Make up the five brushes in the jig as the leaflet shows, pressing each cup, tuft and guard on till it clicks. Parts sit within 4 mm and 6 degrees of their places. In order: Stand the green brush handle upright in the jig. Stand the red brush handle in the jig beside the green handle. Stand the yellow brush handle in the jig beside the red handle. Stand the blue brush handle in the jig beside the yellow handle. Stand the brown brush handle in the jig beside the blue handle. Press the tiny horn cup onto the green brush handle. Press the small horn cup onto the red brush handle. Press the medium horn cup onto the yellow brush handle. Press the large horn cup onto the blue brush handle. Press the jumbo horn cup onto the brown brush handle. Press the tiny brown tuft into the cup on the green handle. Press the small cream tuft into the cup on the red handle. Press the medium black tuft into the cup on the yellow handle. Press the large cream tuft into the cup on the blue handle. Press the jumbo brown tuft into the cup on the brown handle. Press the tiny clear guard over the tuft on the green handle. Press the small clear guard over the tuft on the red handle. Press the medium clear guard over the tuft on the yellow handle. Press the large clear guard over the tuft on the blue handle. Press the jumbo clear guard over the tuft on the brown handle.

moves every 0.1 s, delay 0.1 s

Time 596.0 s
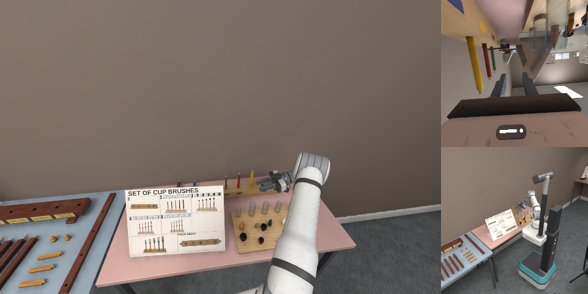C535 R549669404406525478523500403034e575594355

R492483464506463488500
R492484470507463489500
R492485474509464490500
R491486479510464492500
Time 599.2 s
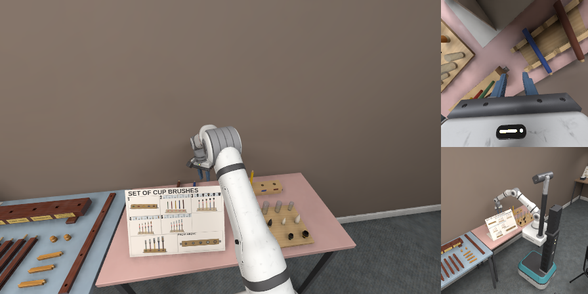C535 R477671418509599490409512540034e501567348

R466531490489466502500
R470531493491474501500
R476529496494483501500
R486524499497492501500
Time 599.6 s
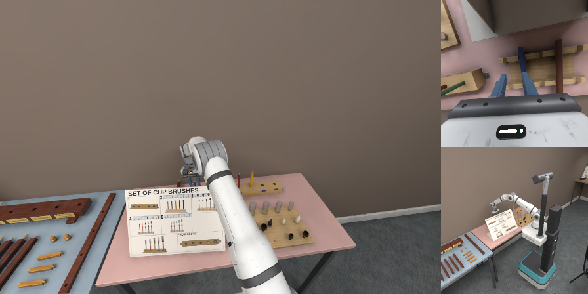C535 R463685415513597480401512495034e491584353

R492519501
R497511501
hold
hold
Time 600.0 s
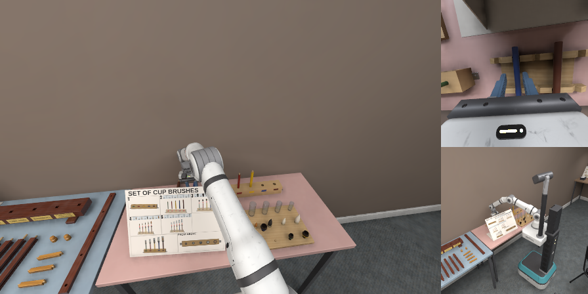C535 R461690415513597480401512493034e489589354

R501499500
hold
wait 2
R500509500
R499518501
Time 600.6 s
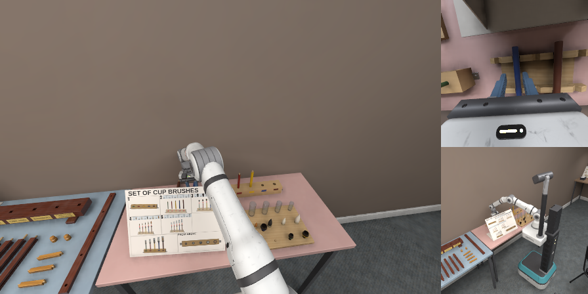C535 R461690415513597480401512493034e489589354

R499524500
R499522500
R501517499
R500510500
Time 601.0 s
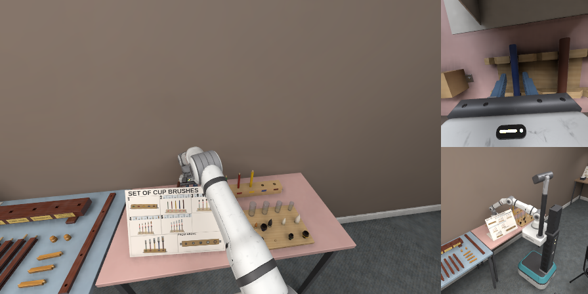C535 R461699416513597480401512493034e488596356

R500504500
R500501500
hold
R500500500500500499466
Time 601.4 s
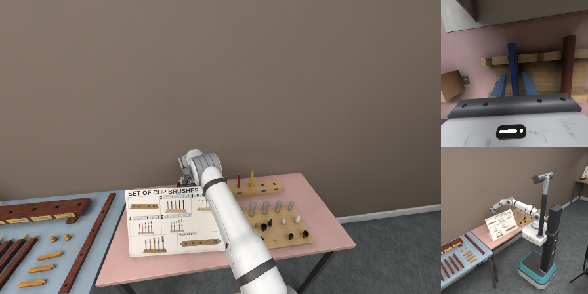C535 R461701416513597480401512493034e488596356

hold
hold
hold
hold
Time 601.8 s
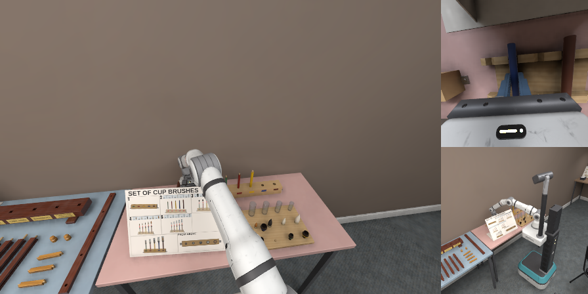C535 R460701416514597480401513493015e487597356

hold
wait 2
R501487498
R503474496
R508464495501502501500
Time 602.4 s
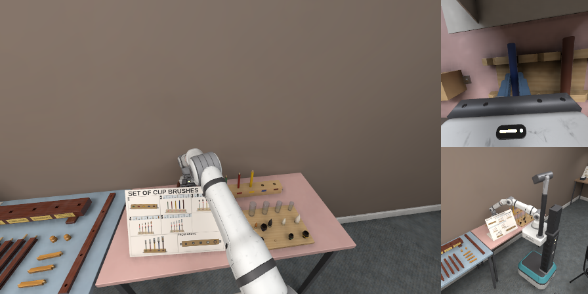C535 R461698415514597480401513493015e488596356

R514464494502507500500
R516469495505518500500
R516475495508529499500
R517478495510535498500
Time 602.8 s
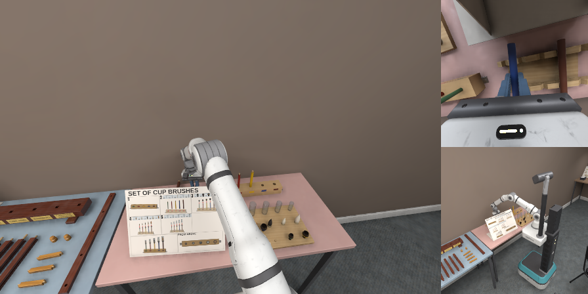C535 R466685413510598483401512510015e492581352

R521477496510536497500
R524476495510535495500
R526476495509535494500
R527477495508536493500
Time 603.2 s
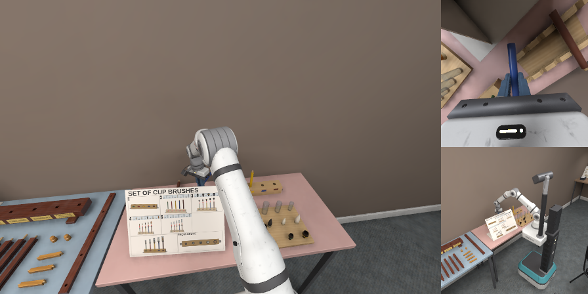C535 R476675411509599494423511563015e499564345

R527479495508536492500
R526480495506536491500
R526481494505536490500
R526483494504536489500
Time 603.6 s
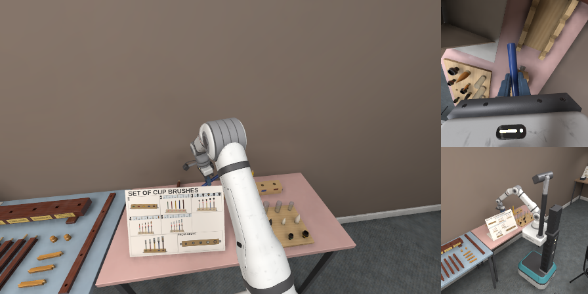C535 R485668409516599497459510591015e503557341

R526484494503536489500
R525484494502536489500
R525485494500536489500
R524487493498536489500
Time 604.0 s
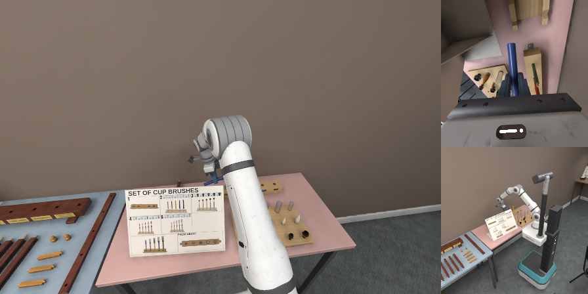C535 R497660407528595488516508598015e506555340

R523488493497536489500
R523489493496535489500
R522490493495535490500
R521491494493536491500
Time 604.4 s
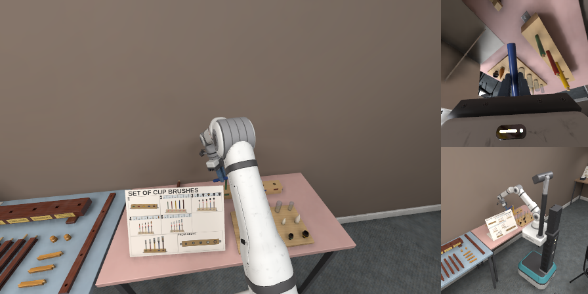C535 R505656404531590471557507582015e509558343

R520492494492536492500
R519493494491536493500
R518494494491536494500
R517495495490536495500
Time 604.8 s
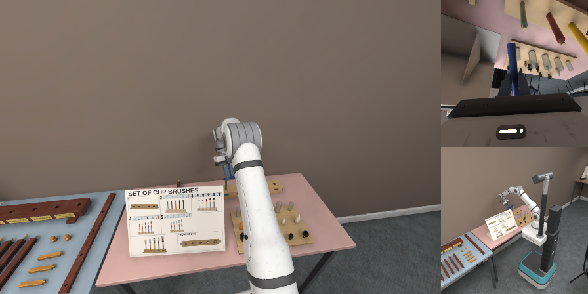C535 R513653402519583448591505542015e515564349

R516497496489535496500
R515498497489535498500
R514498498489536500500
R514499498489536501500
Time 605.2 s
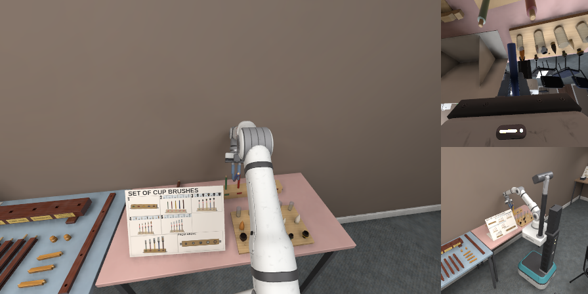C535 R520652400493574433600503493015e526570355

R513500500490536502500
R512502502490536504500
R513503503491536505500
R513504504491535506500
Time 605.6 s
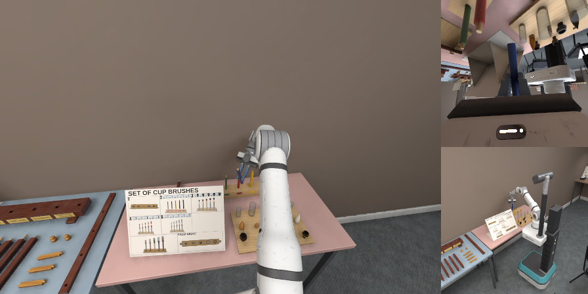C535 R526653401451561438580502439015e543574356

R513505506492536507500
R514507507493536508500
R516508509495536509500
R519509510496536510500
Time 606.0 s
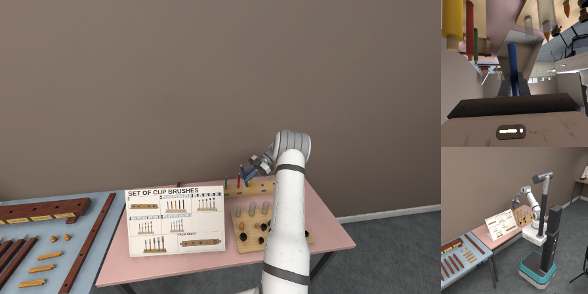C535 R531656404420549465540501408015e556573353

R521511511497536510500
R525513511498536510500
R528514512500536510500
R531516512501536510500
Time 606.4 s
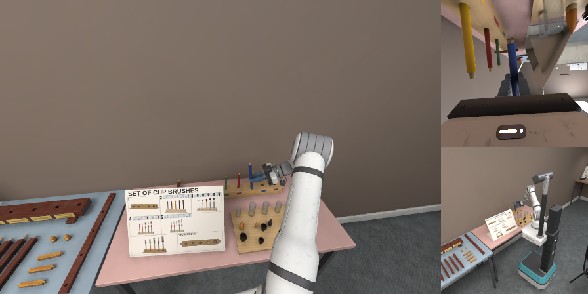C535 R541661409407535509491501400015e568572347

R533517512502535510500
R532518510503529508500
R530517508503522506500
R524516505502512503500
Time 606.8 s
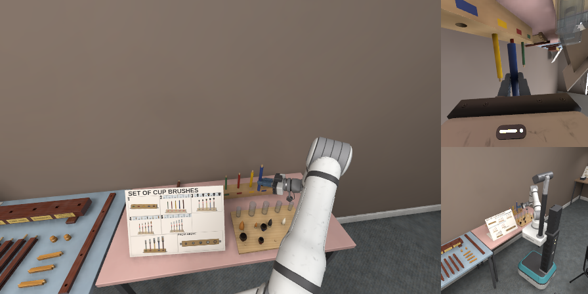C535 R554668413415523547452500413015e578576344

R518514502
R510509500
hold
hold
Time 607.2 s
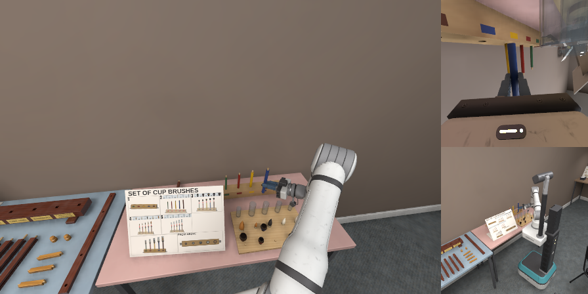C535 R559672413417522551448500414015e581580344

R499499500
hold
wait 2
R502499510
R504498520
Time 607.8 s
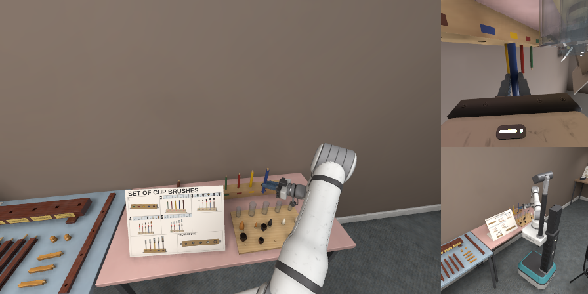C535 R559672414417522550448500414015e581579344

R505498530499500500500
R506499534
R506500531
R505503523
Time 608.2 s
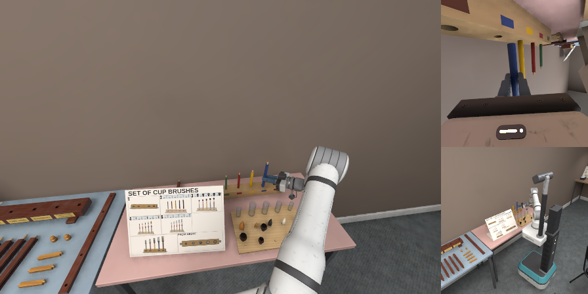C535 R561671426416523550449499414015e580584347

R503505512
R501507504
R500507501
R500507500
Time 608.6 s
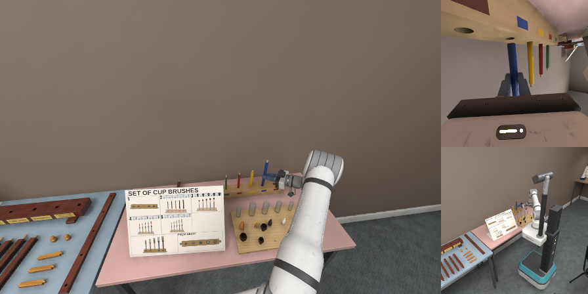C535 R562674430417523550448499414015e580590350

R500507500
R500507499
R500505500
hold
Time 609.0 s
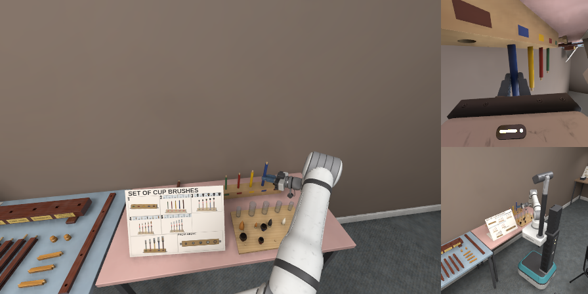C535 R562676430417523551448500415015e580592351

R500500500
R500499499
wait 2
R500506500
R500512500
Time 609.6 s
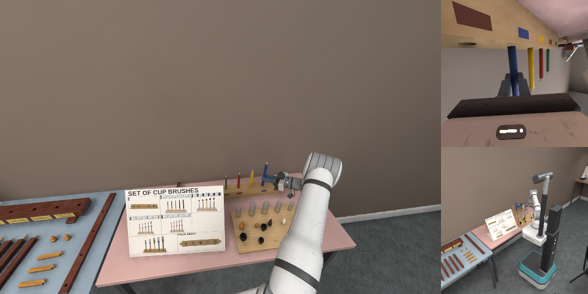C535 R562676430417523550448500414015e580592351

R500517500
R500517500
R500515499
R500513499
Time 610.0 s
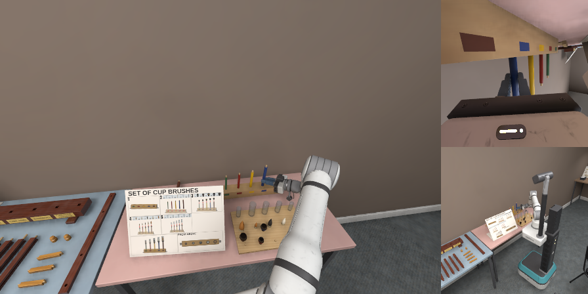C535 R562682430417523550448500414015e581597352

R500509499
R500506500
hold
R499501500500500500511
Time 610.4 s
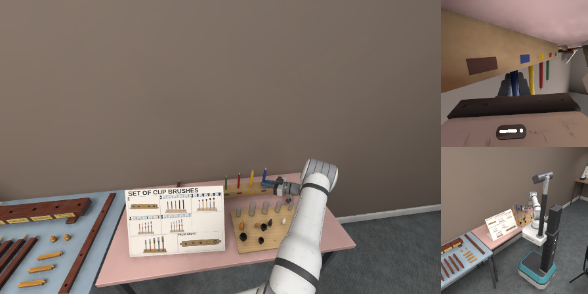C535 R562686430417522550448500414015e582600352

hold
hold
hold
hold
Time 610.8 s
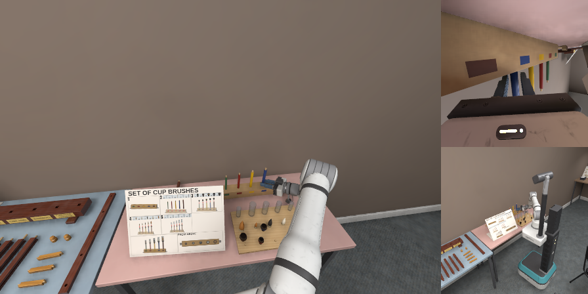C535 R562687430417522550448500414026e581600352

hold
hold
hold
R510494494500500500510
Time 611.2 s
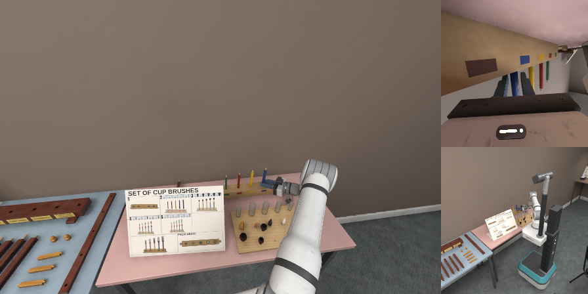C535 R562687430417522550448500414026e581600352

R518487487500499500500
R518482475499494498500
R509481466498487496500
R498482460497478494500
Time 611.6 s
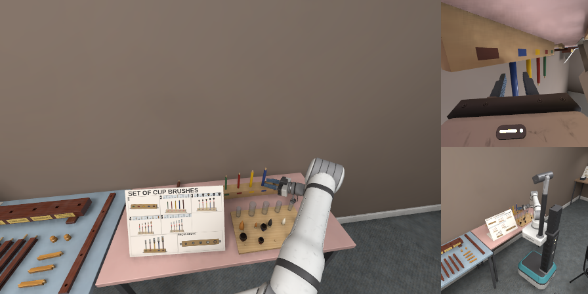C535 R567683425415523548451500413036e584596350

R491484457497469491500
R487487459498464489500
R487488463499463488500
R486490468500462488500
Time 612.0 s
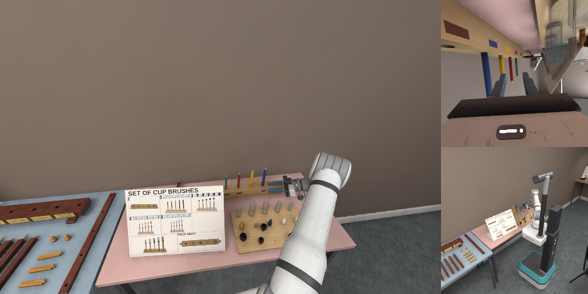C535 R564675407407537508492501400036e582588348

R486490472501462488500
R485490477502463489500
R484490481504463490500
R483490485506463490500
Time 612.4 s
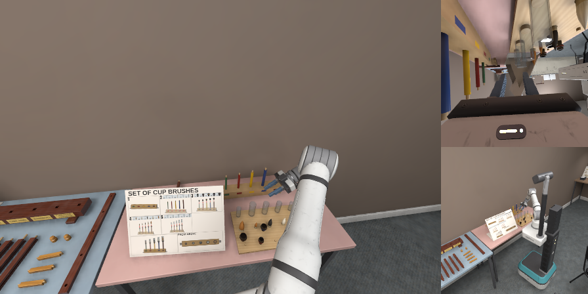C535 R559672396422552465541500409036e570584353

R482490490507463490500
R478489495508463491500
R474489500509463493500
R469489507510463494500
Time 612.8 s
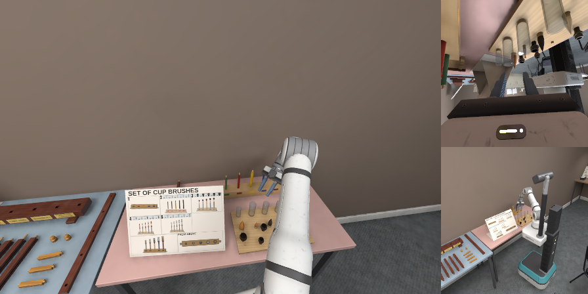C535 R552668393450563441577500436036e558579355

R467489513510464495500
R464489521511464497500
R461490527512464498500
R458490533512464500500
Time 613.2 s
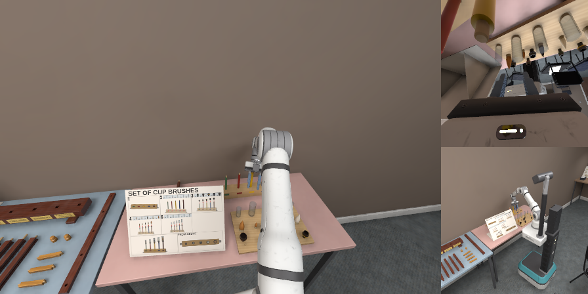C535 R539664398488575435598500482036e539573356

R456491536512464501500
R455493537511465503500
R454494535511465504500
R454497531511464506500
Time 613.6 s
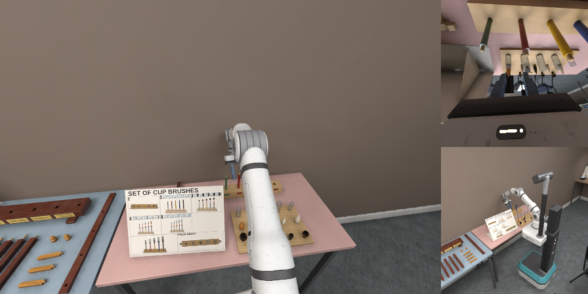C535 R519659414519586452593500538036e517575356

R454499528510464507500
R454501524509465508500
R455503520508465509500
R461505515506464509500
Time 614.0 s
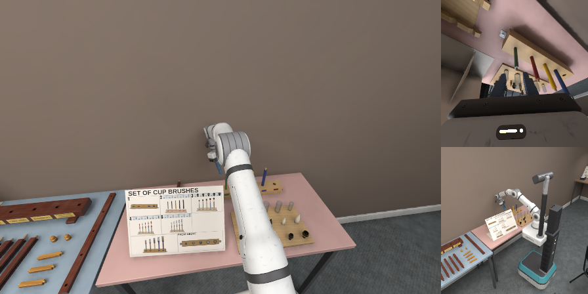C535 R500659425529593477563500578036e506574354

R466505510504463509500
R469506507503463508500
R468506505502464508500
R468507503501464509500
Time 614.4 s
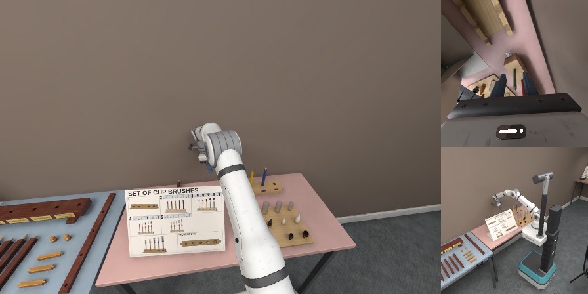C535 R488661428526596494522500598036e501571351

R469508501500463509500
R470510497499463509500
R469511495497463508500
R469512493496463508500
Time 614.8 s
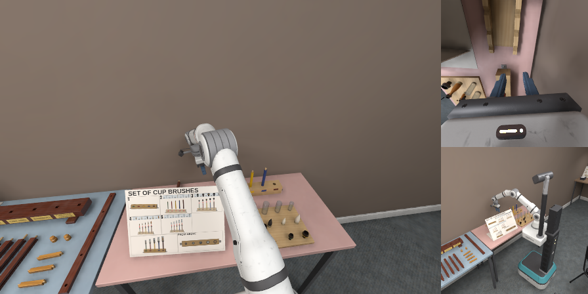C535 R473665428513599505465500594036e497569348

R470513491496463507500
R469515487495464507500
R467516485494463506500
R466517484493463505500
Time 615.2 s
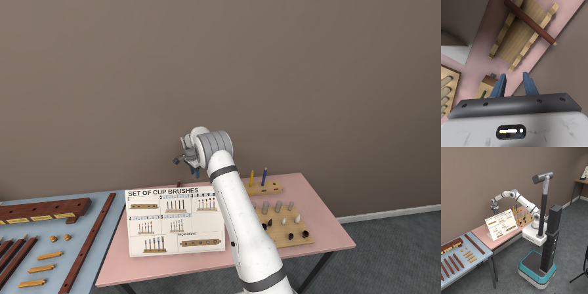C535 R460671424502600502423500564036e493572348

R466517484493463504500
R464520482492463503500
R462523482492465503500
R466525485494472502500
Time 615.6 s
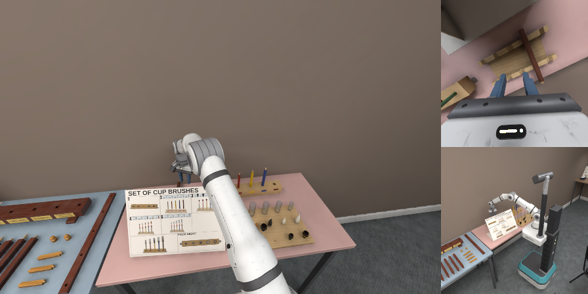C535 R448677418499600493403501523036e488579349

R472524489496481501500
R483521494498490500500
R491518499
R497511501
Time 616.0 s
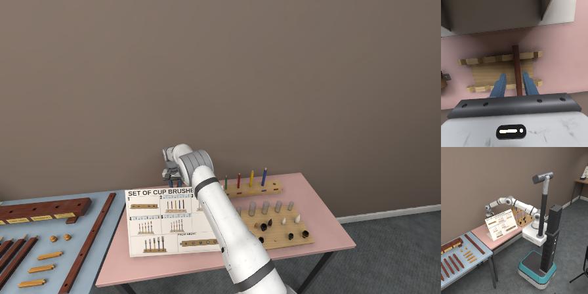C535 R436688414502599486400501493036e480592351

hold
hold
hold
hold
